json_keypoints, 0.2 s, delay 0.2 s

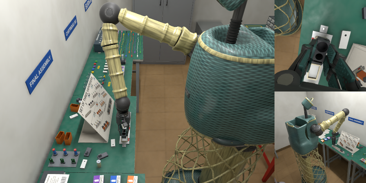R 513 -134 85, -1 1 -100, 98 -19 -1, 26. Base. Camera 536 809 1104, -9 -79 -60, -99 11 0
{"arm": {"points": [513.4, -134.9, 204.5, 490.2, -129.8, 84.7, 535.2, -138.3, 84.4]}, "base": [0.0, 0.0, 0.000]}

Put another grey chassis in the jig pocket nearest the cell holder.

{"arm": {"points": [510.3, -148.3, 175.8, 492.5, -145.6, 55.8, 528.3, -150.1, 55.8]}}
